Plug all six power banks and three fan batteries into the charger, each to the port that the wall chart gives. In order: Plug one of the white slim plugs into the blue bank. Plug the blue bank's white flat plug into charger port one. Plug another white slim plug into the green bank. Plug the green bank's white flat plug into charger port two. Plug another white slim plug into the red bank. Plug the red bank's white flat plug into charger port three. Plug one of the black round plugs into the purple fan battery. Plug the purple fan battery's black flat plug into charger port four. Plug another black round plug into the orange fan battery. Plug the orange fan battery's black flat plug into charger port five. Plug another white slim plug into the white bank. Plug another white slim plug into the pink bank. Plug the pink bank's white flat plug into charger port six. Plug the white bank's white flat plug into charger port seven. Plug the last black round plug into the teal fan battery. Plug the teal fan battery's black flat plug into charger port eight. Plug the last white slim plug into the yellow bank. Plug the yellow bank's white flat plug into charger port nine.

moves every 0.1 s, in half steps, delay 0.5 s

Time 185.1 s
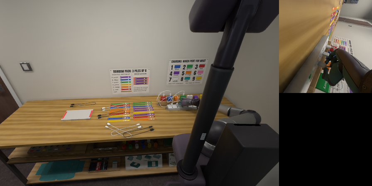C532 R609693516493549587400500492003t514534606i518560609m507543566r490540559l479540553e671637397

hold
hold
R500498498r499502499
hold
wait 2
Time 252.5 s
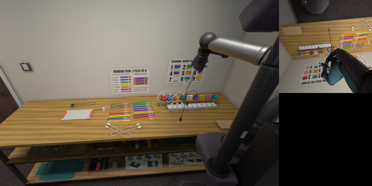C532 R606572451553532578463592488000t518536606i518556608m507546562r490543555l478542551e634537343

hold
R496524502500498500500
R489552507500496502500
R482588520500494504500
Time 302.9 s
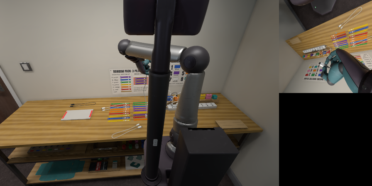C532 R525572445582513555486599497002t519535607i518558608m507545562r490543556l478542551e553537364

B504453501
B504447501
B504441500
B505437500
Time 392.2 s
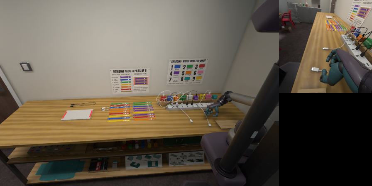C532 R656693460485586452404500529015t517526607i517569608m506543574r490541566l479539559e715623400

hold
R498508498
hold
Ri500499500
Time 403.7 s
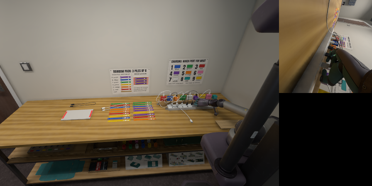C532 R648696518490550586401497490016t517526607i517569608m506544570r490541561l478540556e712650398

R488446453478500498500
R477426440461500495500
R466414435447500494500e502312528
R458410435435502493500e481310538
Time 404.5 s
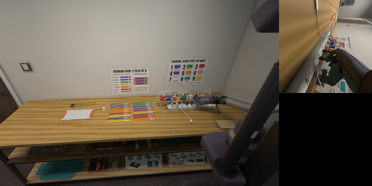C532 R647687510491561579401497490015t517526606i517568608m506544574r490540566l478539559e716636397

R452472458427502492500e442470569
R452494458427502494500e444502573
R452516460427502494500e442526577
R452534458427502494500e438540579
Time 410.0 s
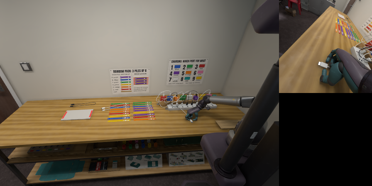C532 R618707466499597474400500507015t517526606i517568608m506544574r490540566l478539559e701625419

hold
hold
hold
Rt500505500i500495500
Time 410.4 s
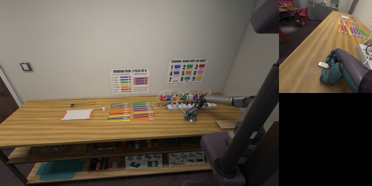C532 R618708465500589454400500500015t517526606i517568608m506544574r490540566l478539559e694630426

hold
hold
Ri501495500
hold
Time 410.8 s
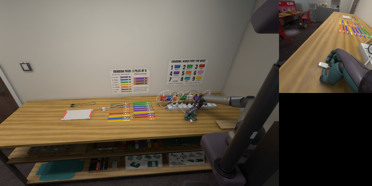C532 R618708465501587450400500499015t517526606i517568608m506544574r490540566l478539559e692631428

Rt500502500i501495500
Ri500498500
Rt500505498i501495497m500500499r500500499
Rt501512494i502489493m500500497r500500497l501500497
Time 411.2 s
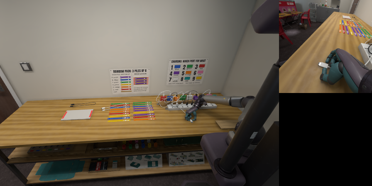C532 R618708465501586450400500499009t518530606i518564607m506544574r490540566l478539559e692631428

Rt501517491i503484490
R500500498m500500497r500500497
R500494498t501518490i503482489m500500497r500500497l501500498
R502484498502500500500m500500497l500500498
R508464503512500501500t501516491i503483490m500500497r500500497l500500498
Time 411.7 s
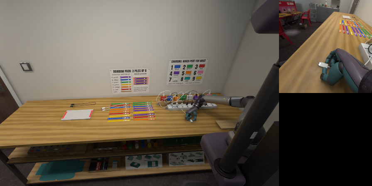C532 R618708465501586450400500499006t518531606i519560607m506544574r490540566l478539559e692631428

R517444511526500500500t500512494i501487493m500500497l500500498e534458473
R530420524544498500500t500508496i501491495m500500497r500501497l500501498
R541402535558496501500m500500497l500501498
R554394544566496502500m500500497r500501498l500501498
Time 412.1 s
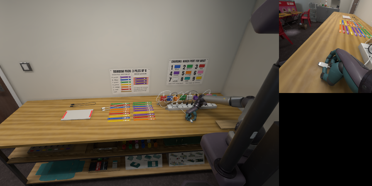C532 R618708465501586450400500499004t518532606i519560607m507544570r490540562l479539556e692631428

R560392551570496502500m500501498r500501498
R567398557570496502500
R569404560572496502500
R572416564573494504500r499502500l500501499e550492424
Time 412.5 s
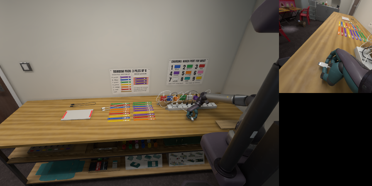C532 R620701467501592460400500498004t518532606i518560608m507544566r490540559l479540553e696626424

R572432570573494504500e546516428
R575456578573494504500e541544436
R575482584573496504500e534572447
R574512590571496506500i502489495
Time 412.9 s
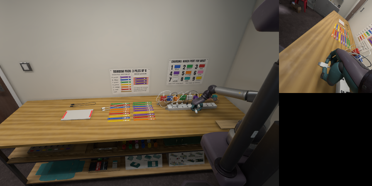C532 R629685476500600496400500496005t518532606i518560608m507545563r490541556l478541551e706614413

R574534594571496506500t500511494i502488493
R572550596569496506500t500513493i503486492
R568558597567498506500t500514492i503484491
R559556583557498505500t501516491i504483489
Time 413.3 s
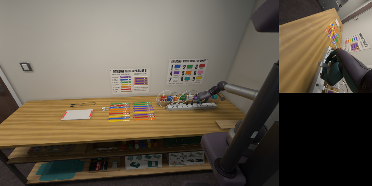C532 R640674489497594535400500493005t518532606i518560608m507545563r490543556l478542550e714614401

R548548566546500502500t502518490i502481488
R530532542530500501500
Rt502516491i504483489r500500499
Rt501512493i502487492m500501499
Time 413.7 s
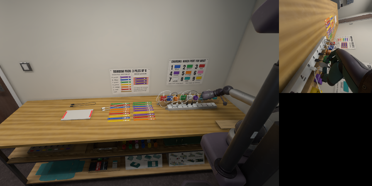C532 R652676506493574567400499490005t518532606i518560608m507545563r490543556l478542550e717633395

Rt501508496i502491495
hold
hold
hold
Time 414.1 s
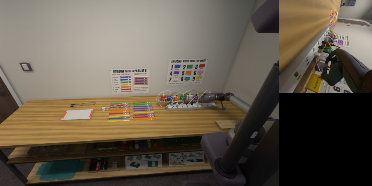C532 R660683518491553584401500489005t518532607i519560608m507545563r490543556l478542550e712653394

R500498498
hold
hold
hold
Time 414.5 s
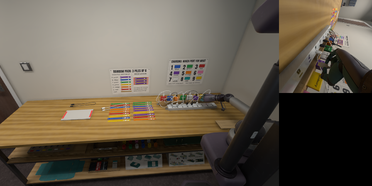C532 R661684519491550586401500489005t518532607i519560608m507546562r490543556l478542550e711655394

hold
R498512498502502500500
R498524498502504502500e498508496
R496536496e500506494
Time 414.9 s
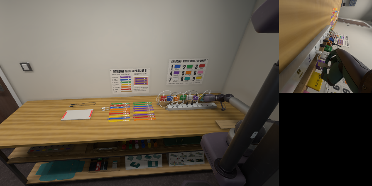C532 R661684519491550586401500489005t518532607i519559608m507546562r490543556l478542550e712655394

R498536496502506502500e500506494
R498530496e500504496
R498522498e500502498
R498514498e500498502
R500508498t501509496i501490495m500499501
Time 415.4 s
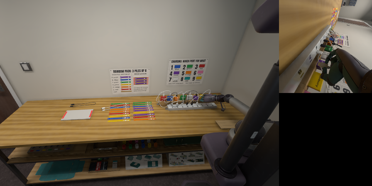C532 R661686519491550586401500490005t518532607i519559608m507546562r490543556l478542550e711656393

R500506498
R500504498
R500506498
R498506498e500496504
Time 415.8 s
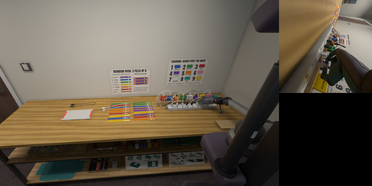C532 R661691519493549587400499492005t518532607i519559608m507546562r490543556l478542550e711657393

R498506498e500496504
Re500496504
R500504498t501510495i502489494
Rt501512494i502487493
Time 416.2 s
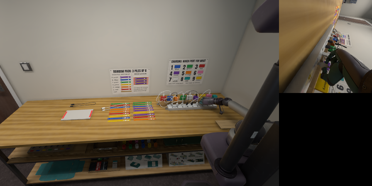C532 R661692519493549587400499493005t518532607i518559608m507545563r490543556l478542550e711657393

Rt502514492i503485491
Rt502516491i504483490
Rt502518490i504482489
Rt503520489i504480487
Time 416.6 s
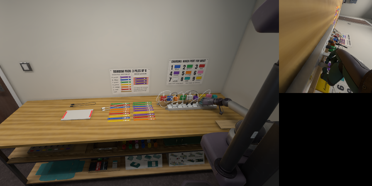C532 R661693519493549587400499493005t518532607i518560609m507545563r490543556l478542550e711656393

hold
hold
Re502490504
Re506478505
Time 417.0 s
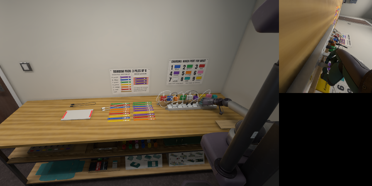C532 R661693519493549587400499493005t517532607i518560609m507545563r490543556l478542550e711656393

Re509470507
R500504498499500508500
R502508500499500516500
R504514500498500518500e490528497
R504516498499500516500e492524497
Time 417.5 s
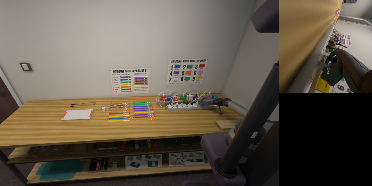C532 R661693519493549587400499493005t517532607i518560609m507545563r490543556l478542550e711656393

R502518498499500512500e494516500
R500522498499500508500e494512502
R500522500e496506504
R500524500e497502506
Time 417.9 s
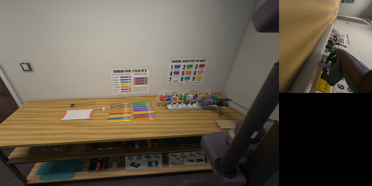C532 R661694519491549587400494493005t517533607i518560609m507545563r490543556l478542550e712654393

R500522500e496502504
Re496504502
R498508498500500494500
R498496498501500484500
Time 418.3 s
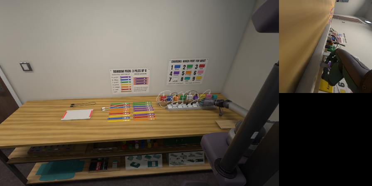C532 R661695519487548587401487493005t515533606i518560609m507545563r490543556l478542550e711656393

R498490498503500484500
Rt504519489i504480487
R498492498t503515492i503484490m500501499
Rt501511494i502488493
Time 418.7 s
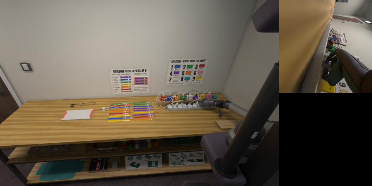C532 R661697519487549586401487493004t514533606i518560609m507545563r490543556l478542550e711656394

Rt501512493i501487492
Rt501515492i502485491
Rt502517491i504483490
R498498498t501518489i504482488
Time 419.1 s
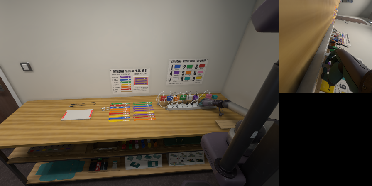C532 R661697519491549587400494493005t517533607i519560609m507545563r490543556l478542550e712653394

hold
Rm500499501
R500498498
hold
R500498498
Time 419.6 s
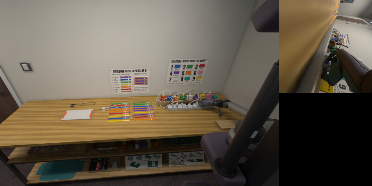C532 R661696519491549587400494493005t517532607i518560609m507546562r490543556l478542550e712652394

hold
hold
hold
Rt501511495i502489494
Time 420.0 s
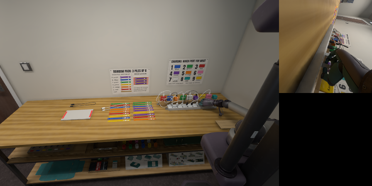C532 R661696519491549587400494493005t517533607i518560609m507545563r490543556l478542550e712653394

Rt500501500i500499500
Rt500498500i500502500
Rt500495501i499504500
Rt500495500i499505499
hold
Rt501500499m500499505r500499502l500500503
Ri500501499m500500506r500498506l500499503
Ri500500499m500500506r500498504l501498506
Rt500501500m500500506r500497504l501499503
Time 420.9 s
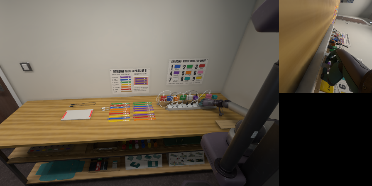C532 R661696519491549587400494493008t517530607i518562610m507545563r490543556l478542550e712652394

R498496494m500499505r500498504l501498503
R499488484500500498500l501499503
R498474472498494496500
R495454460492482495500m500500501r500501502
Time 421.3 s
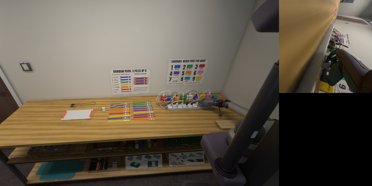C532 R661696519491549587400494493012t517528607i518566609m507544567r490542558l478541552e712652394

R485442459485464489500l500500502e511442515
R471436468478446482500e495430555
R460436479474432474500r500501501l500500501
R455440492471424468500
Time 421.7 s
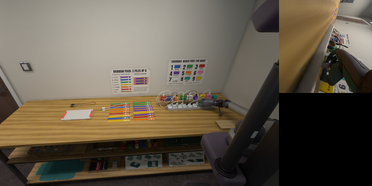C532 R661696519491549587400494493011t518529607i518566608m507543573r490539563l479539557e713652394

R450442500473422464500
R448444506477420462500
R445446509483422459500
R443446509487422459500
